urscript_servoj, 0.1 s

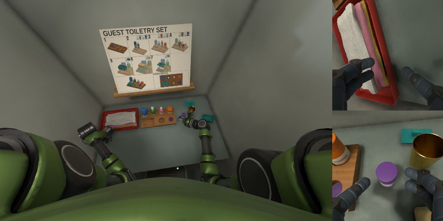R joints 6 -12 96 58 -64 41, 525 -157 861, 71 11 -69, 14 -99 0, 56, tips 0 -37 146, 12 36 147, -12 36 147. L joints 43 -11 113 -7 -106 -61, 361 417 894, 51 -15 -85, -82 23 -53, 43, tips 0 31 146, 12 -29 146, -12 -30 147. Torso joints 722. Base. Head 0 60. Camera 98 1 1711, 50 0 -87, 0 -100 0
servoj([0.1013, -0.2078, 1.6712, 1.0049, -1.1207, 0.7128]) # right
rq_move(142) # right
set_thumb([0.000, -0.037, 0.146]) # right
set_index([0.012, 0.036, 0.147]) # right
set_middle([-0.012, 0.036, 0.147]) # right
servoj([0.7569, -0.1913, 1.9672, -0.1260, -1.8448, -1.0661]) # left
rq_move(167) # left
set_thumb([0.000, 0.031, 0.146]) # left
set_index([0.012, -0.029, 0.146]) # left
set_middle([-0.012, -0.030, 0.147]) # left
set_torso([0.722])
set_base([0.000, 0.000, 0.0000])
set_head([0.0015, 1.0509])

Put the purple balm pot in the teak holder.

servoj([0.0906, -0.1745, 1.6093, 1.0157, -1.0975, 0.6926]) # right
rq_move(143) # right
set_index([0.012, 0.035, 0.147]) # right
set_thumb([0.000, 0.032, 0.146]) # left
set_middle([-0.012, -0.030, 0.146]) # left
set_base([0.000, 0.000, -0.0005])
set_head([0.0040, 1.0507])
